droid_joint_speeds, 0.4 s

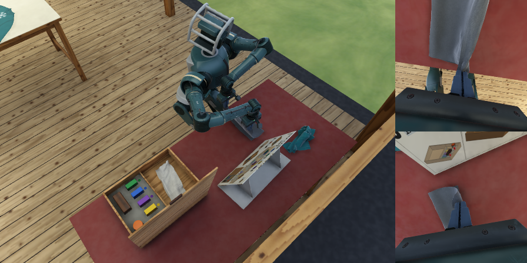R joints 114 52 -110 113 104 -84 -98, 418 -219 108, 0 1 -100, -41 -91 -1, 2. L joints 119 -13 -97 106 -65 71 90, 215 -129 104, 0 1 -100, -40 -91 -1, 2. Torso joints 289. Base. Camera 678 -1184 1485, -31 48 -82, 86 50 -3

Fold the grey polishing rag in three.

[-0.12, -0.04, -0.03, 0.00, -0.11, 0.11, 0.04, 1.00, -0.07, -0.01, -0.13, 0.05, -0.10, -0.11, 0.03, 1.00, 0.000, 0.000, 0.000, 0.000]
